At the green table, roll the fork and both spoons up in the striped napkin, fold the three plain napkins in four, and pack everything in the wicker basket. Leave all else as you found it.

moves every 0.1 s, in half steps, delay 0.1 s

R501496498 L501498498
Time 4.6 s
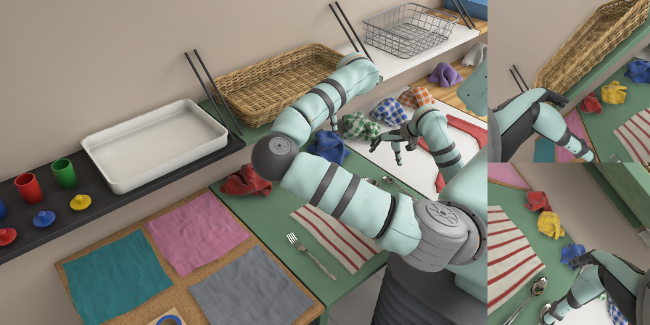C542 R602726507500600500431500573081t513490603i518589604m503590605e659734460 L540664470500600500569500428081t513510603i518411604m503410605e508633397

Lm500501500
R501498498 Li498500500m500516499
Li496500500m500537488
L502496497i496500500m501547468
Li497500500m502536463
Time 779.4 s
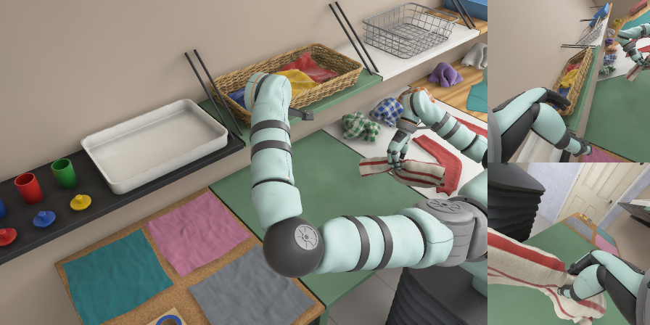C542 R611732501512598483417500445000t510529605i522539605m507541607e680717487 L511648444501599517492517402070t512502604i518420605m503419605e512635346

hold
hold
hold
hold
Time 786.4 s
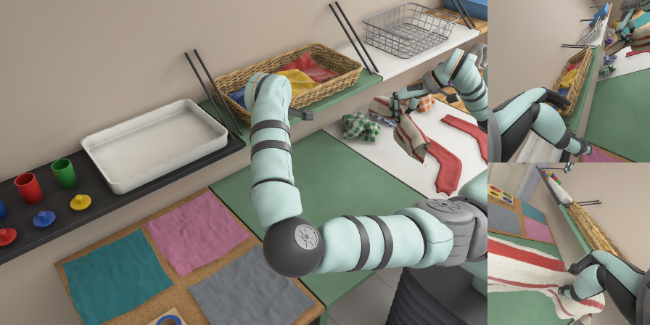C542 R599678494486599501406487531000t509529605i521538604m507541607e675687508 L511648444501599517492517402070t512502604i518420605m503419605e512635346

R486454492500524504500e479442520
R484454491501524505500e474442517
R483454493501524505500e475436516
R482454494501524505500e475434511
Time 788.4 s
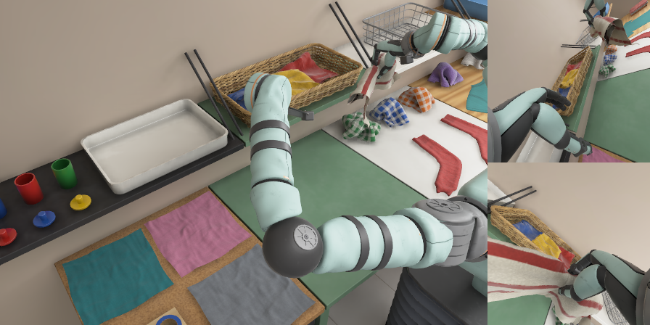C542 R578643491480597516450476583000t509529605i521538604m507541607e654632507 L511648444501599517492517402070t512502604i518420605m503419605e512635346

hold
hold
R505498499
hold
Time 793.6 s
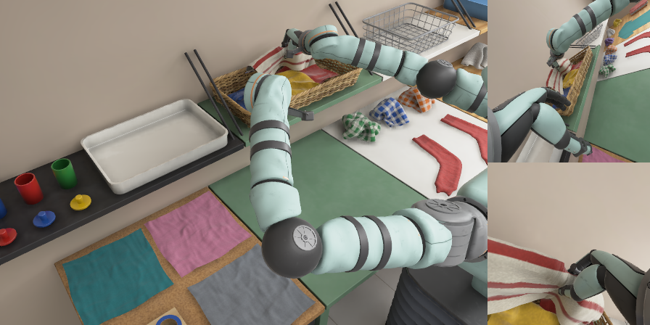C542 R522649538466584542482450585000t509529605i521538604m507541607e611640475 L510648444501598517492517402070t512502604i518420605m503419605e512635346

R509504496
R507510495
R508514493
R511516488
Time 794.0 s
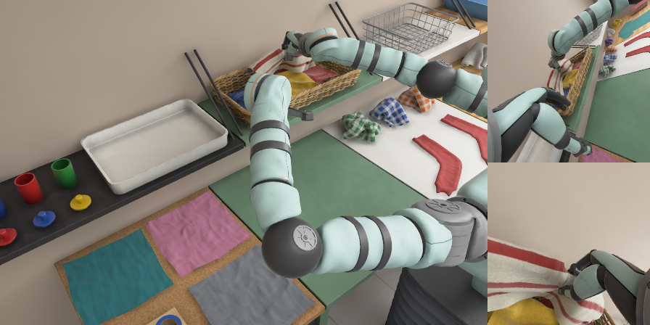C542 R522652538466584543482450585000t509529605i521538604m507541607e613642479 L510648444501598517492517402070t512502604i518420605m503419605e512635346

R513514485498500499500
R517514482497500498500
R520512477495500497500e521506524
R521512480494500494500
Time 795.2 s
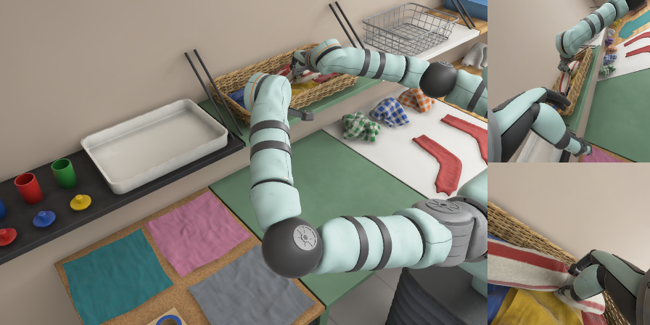C542 R529664528478593531478465591000t509529605i521538604m507541607e618647487 L510648444501598517492517402070t512502604i518420605m503419605e512635346

R506502497497500498500
hold
R505496499
hold
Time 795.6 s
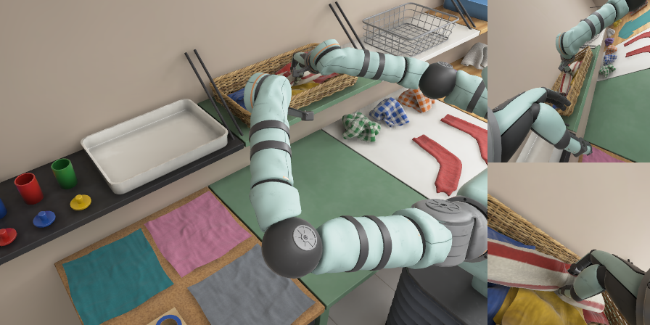C542 R529665528479593529478466592000t509530605i521538604m507541607e618647486 L510648444501598517492517402070t512502604i518420605m503419605e512635346

hold
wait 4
R505498499497500498500
R505500499494500494500
R505502499492500493500
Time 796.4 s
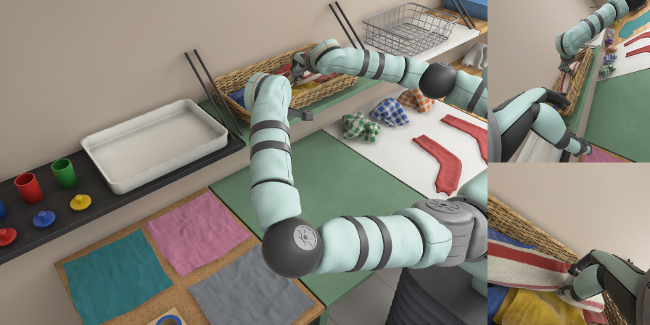C542 R529665528480594528478468592000t509530605i521538604m507541607e617647486 L511648444501599517492517402070t512502604i518420605m503419605e512635346

R505504499491500492500
R505504499491500492500
R505504499491500495500
R505500496497500498500
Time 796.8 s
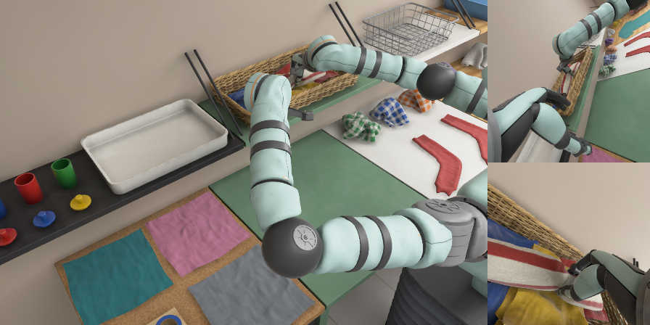C542 R529667528485596522476475594000t509530605i521538604m507541607e615645482 L510648444501599517492517402070t512502604i518420605m503419605e512635346

R506496497
hold
hold
Ri495492496
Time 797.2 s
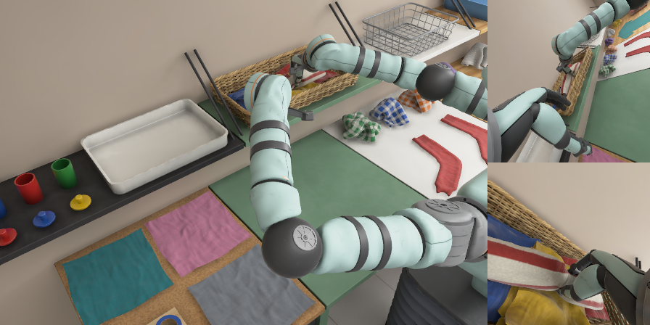C542 R529667528486597520476477594000t509529605i521538604m507541607e614645481 L511648444501599517492517402070t512502604i518420605m503419605e512635346

R505494499t505511496i496498499m497497497
Rt504493500i498514503m497512500
R506494497t504480500i498530502m498524500
R506494497t503476500i499530500m499526500
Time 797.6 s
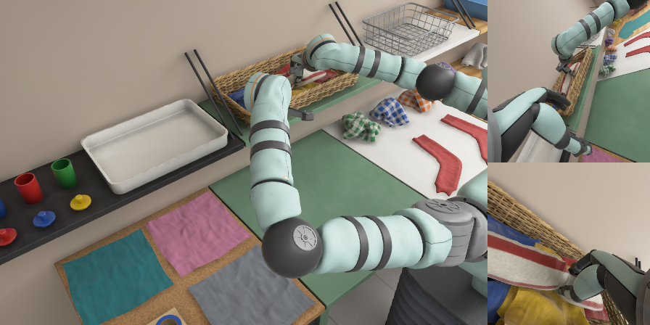C542 R529667528486597520476477594015t512524605i519550607m504552607e614645481 L510648444501598517492517402070t512502604i518420605m503419605e512635346

R505494499t501481499i498522498m499517498
R505494499t500492499m499510498
R506494497t500498500i499503499
hold
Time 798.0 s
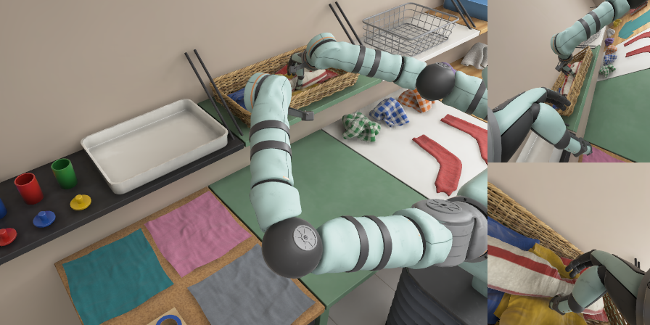C542 R529666528486597520476477594052t513507604i517572605m503570605e614644480 L511648444501598517492517402070t512502604i518420605m503419605e512635346

R506496497
R505494499
R505494499
hold
hold
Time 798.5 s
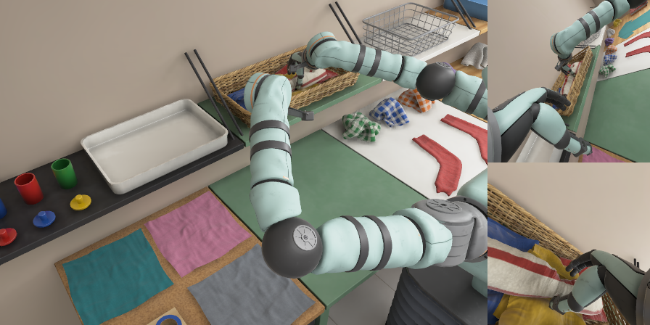C542 R529665528486597520476477594052t513507604i517572605m503571605e613644480 L511648444501598517492517402070t512502604i518420605m503419605e512635346

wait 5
R508488498t500496500i500504500m500504500
R509476496500496500500
R512460495501494503500
R516446496500490504500
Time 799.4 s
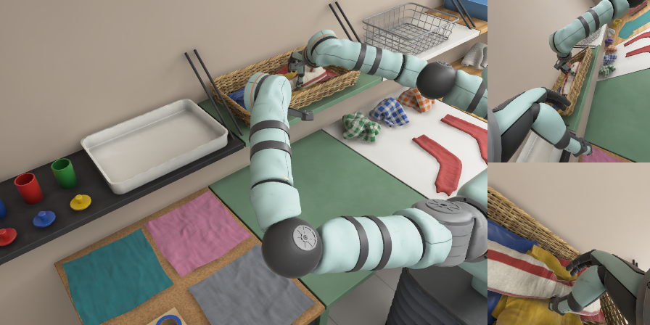C542 R530662527486597520474477594058t513504604i517575605m503575605e615642482 L510648444501598517492517402070t512502604i518420605m503419605e512635346

R524440495498482503500
R531442499495474501500
R541448505493468500500
R546454508493466500500
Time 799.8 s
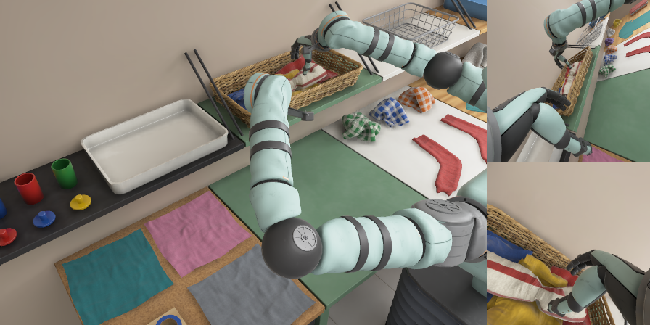C542 R534650527481597515460478589060t513503604i517575605m503575605e624640491 L511648444501598517492517402070t512502604i518420605m503419605e512635346

R548464509491466499500
R545470510490466497500
R541474512491466495500e532490521
R540478511491466492500
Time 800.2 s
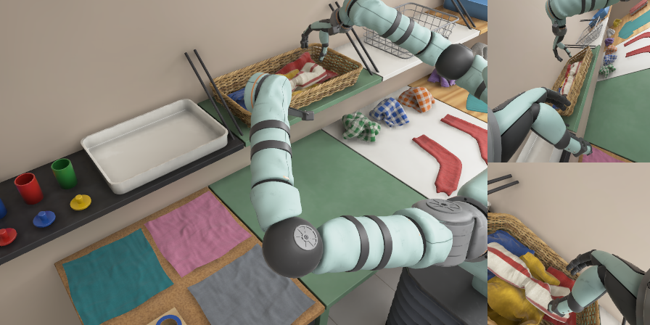C542 R544643529480598504438484577060t513503604i517575605m503575605e633639499 L511648444501598517492517402070t512502604i518420605m503419605e512635346

R540480511491468492500
R539482513492468493500
R534488513495470493500
R530492513495474493500
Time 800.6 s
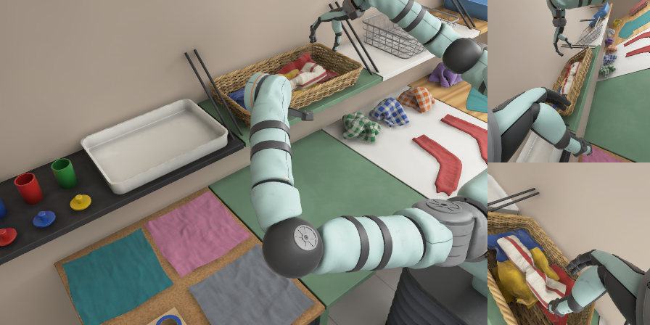C542 R551640532485599495422491562060t513503604i517575605m503575605e636637500 L510648444501598517492517402070t512502604i518420605m503419605e512635346

R521494508496482495500
R514496504497490498500
R509498501498496499500
hold
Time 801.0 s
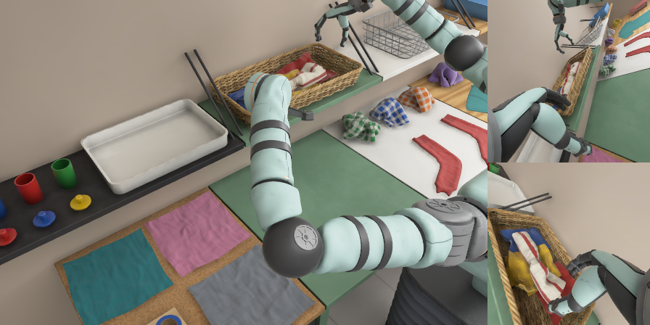C542 R555639534490599490413496549060t513503604i517575605m503575605e636635500 L510648444501598517492517402070t512502604i518420605m503419605e512635346

hold
R514496496t500495500i500505500m500505500
R525496493502498501500t500490500i500510500m500511500
R542498492503494502500t500487499i500510500m500513500
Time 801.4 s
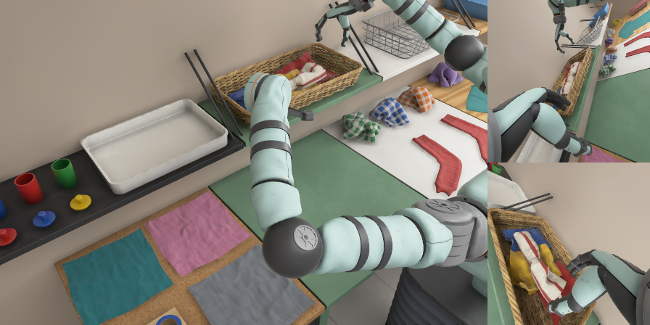C542 R556639533490599490413496549065t513501604i517578605m503578605e638637502 L510648444501598517492517402070t512502604i518420605m503419605e512635346

R557498485503494502500i500507500
R571498481503492502500i500504499
R579500479506490501500
R582502478506490501500
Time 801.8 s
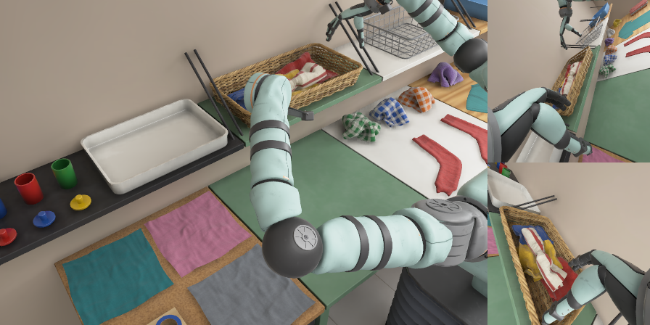C542 R567639531489599493411493545081t513490603i518588605m503589605e648642508 L511648444501598517492517402070t512502604i518420605m503419605e512635346

R582502478504490500500i500501500
R581500480504490500500
R578502481503490502500
R580504482503492502500
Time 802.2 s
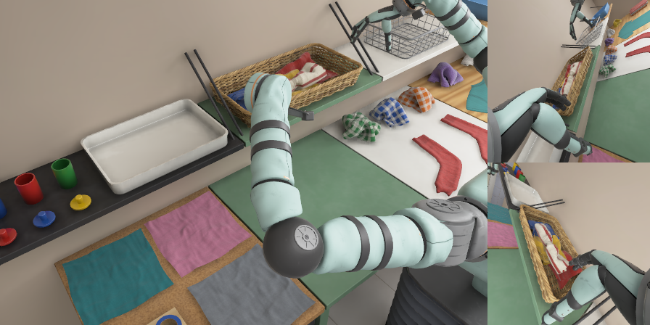C542 R586640526488599498408489537081t513490603i518589604m503589605e670648514 L511648444501598517492517402070t512502604i518420605m503419605e512635346

R581506480503492502500
R581510480503492502500
R580512482504492500500
R580514482504494500500e573524489
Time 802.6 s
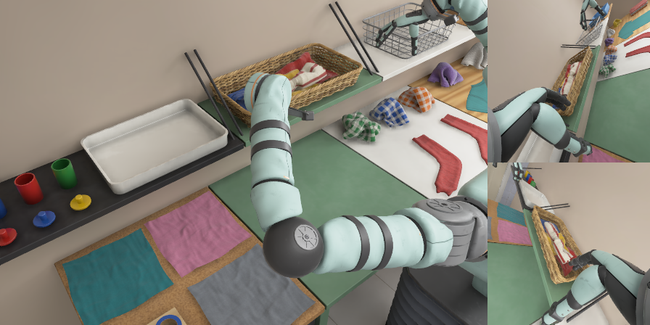C542 R603642522486599501406486531081t513489603i518589604m503589605e688652513 L511648444501598517492517402070t512502604i518420605m503419605e512635346

R577514482503494502500
R569514484503492502500
R561514487502494501500
R544510491502496501500
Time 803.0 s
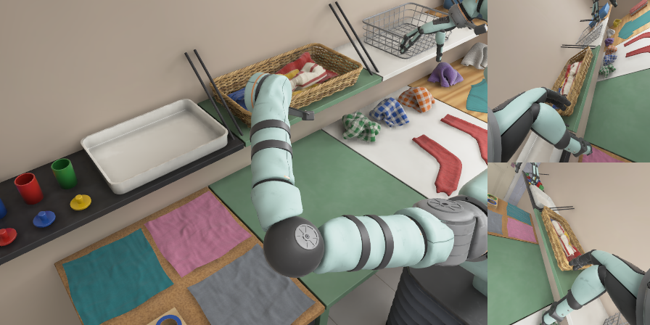C542 R619646519483599504405483526081t513489603i518589604m503589605e703657509 L511648444501598517492517402070t512502604i518420605m503419605e512635346

R526504494
R512500495
hold
hold
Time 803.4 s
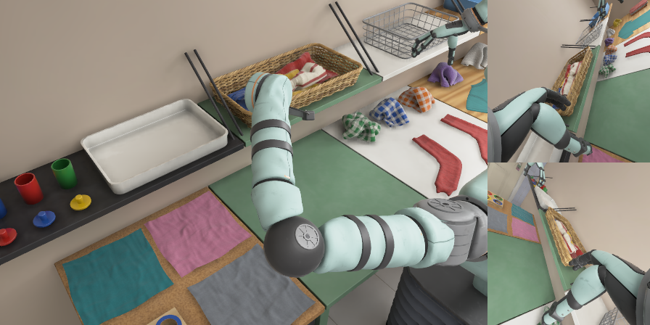C542 R624647518483598505405482525081t513489603i518589604m503589605e707658508 L511648444501599517492517402070t512502604i518420605m503419605e512635346

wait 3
R501498498
R498498499
hold
hold
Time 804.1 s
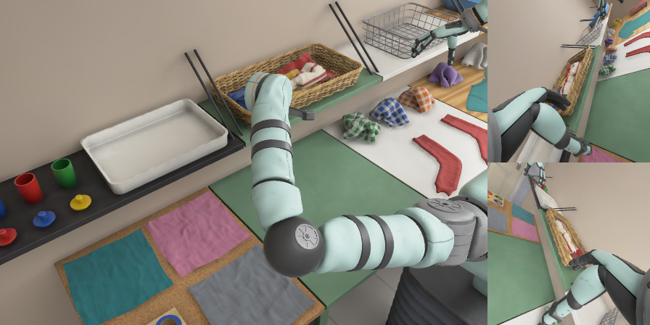C542 R623647518483598504405483525081t513489603i518589604m503589605e706658508 L511648444501599517492517402070t512502604i518420605m503419605e512635346

hold
hold
hold
hold
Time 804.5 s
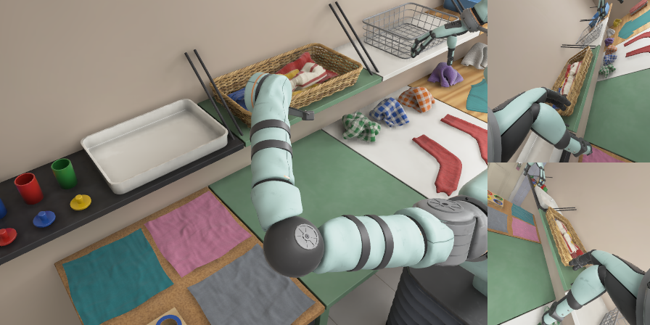C542 R623647518483598504405483525081t513489603i518589604m503589605e706658508 L511648444501599517492517402070t512502604i518420605m503419605e512635346

hold
hold
hold
hold
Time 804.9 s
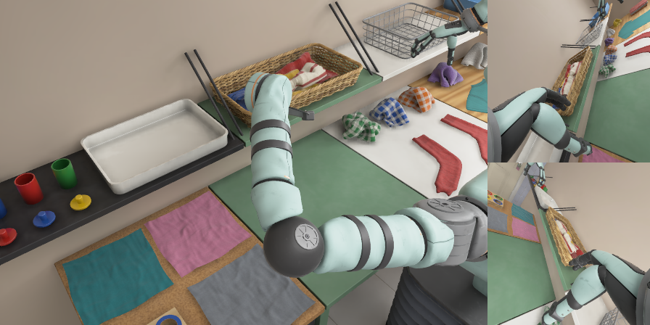C542 R623647518483598504405483525081t513489603i518589604m503589605e706658508 L511648444501599517492517402070t512502604i518420605m503419605e512635346

done
